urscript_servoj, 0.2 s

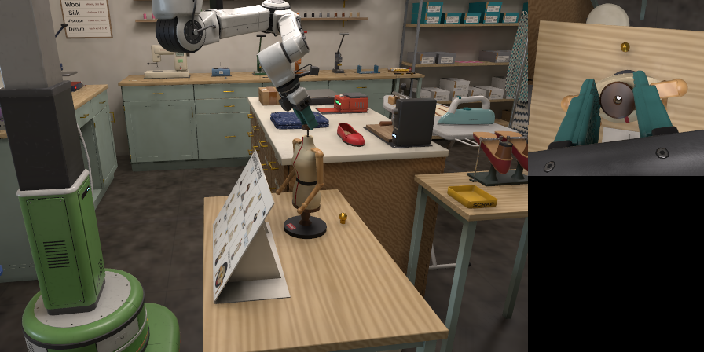R joints -39 98 103 136 -56 -88 64, 699 -71 363, 51 13 -85, 25 -97 0, 35. Torso joints 567. Base. Camera 389 -1273 654, 13 93 -35, 99 -14 -1
servoj([-0.6832, 1.7091, 1.8023, 2.3783, -0.9828, -1.5384, 1.1221])
rq_move(161)
set_torso([0.567])
set_base([0.000, 0.000, 0.0000])

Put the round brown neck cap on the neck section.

servoj([-0.6805, 1.6955, 1.8229, 2.3742, -0.9596, -1.5358, 1.1180])
rq_move(254)
set_base([0.000, 0.000, 0.0001])
